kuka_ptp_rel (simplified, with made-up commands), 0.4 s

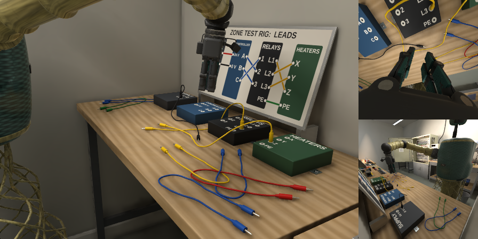R joints 117 54 62 105 110 81 82, 709 -292 1038, -8 8 -99, -61 -80 -1, 28. Torso joints 651. Base. Camera 194 -1133 1230, 42 86 -30, 90 -44 0

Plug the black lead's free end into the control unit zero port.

PTP_REL {A1 3.59, A2 -2.43, A3 -3.75, A4 5.93, A5 -11.97, A6 -0.69, A7 29.73}
